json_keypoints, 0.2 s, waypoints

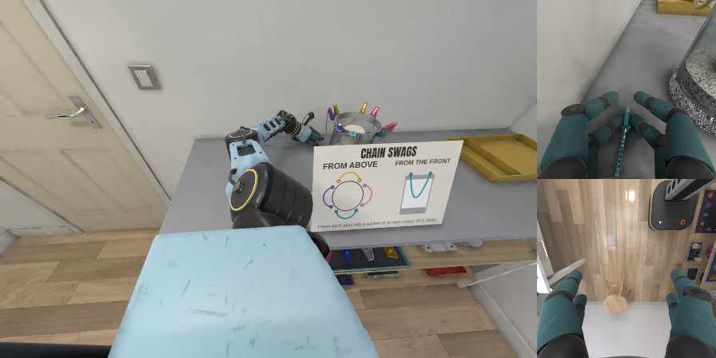R 329 -486 360, 0 0 -100, 0 100 0, 112, tips 19 -66 131, 19 66 131, -19 66 131, -19 -66 131. L 340 791 29, 83 17 -53, 20 -98 0, 19, tips 19 17 131, 19 -18 131, -19 -12 133, -19 13 133. Base. Head 86 46. Camera 56 81 515, 5 69 -72, 100 -7 0
{"right": {"points": [328.7, -486.3, 479.8, 328.5, -552.1, 359.8, 328.5, -420.4, 359.9], "thumb": [18.6, -65.8, 131.2], "index": [18.6, 65.7, 131.2], "middle": [-18.6, 65.7, 131.2], "ring": [-18.6, -65.7, 131.2]}, "left": {"points": [240.8, 770.9, 93.4, 344.1, 772.2, 29.3, 336.4, 810.1, 29.4], "thumb": [18.6, 17.3, 130.8], "index": [18.6, -17.6, 131.0], "middle": [-18.6, -12.3, 132.6], "ring": [-18.6, 12.7, 132.5]}, "base": [0.0, 0.0, 0.000], "head": [1.500, 0.806]}

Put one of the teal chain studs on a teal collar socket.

{"right": {"points": [329.0, -485.8, 479.9, 328.9, -551.6, 359.9, 328.9, -419.9, 360.0]}, "left": {"points": [238.5, 770.9, 109.3, 341.8, 772.1, 45.3, 334.1, 810.3, 45.3], "middle": [-18.6, 4.3, 125.6], "ring": [-18.6, -4.2, 125.6]}, "base": [-0.1, 0.0, 0.000], "head": [1.497, 0.806]}
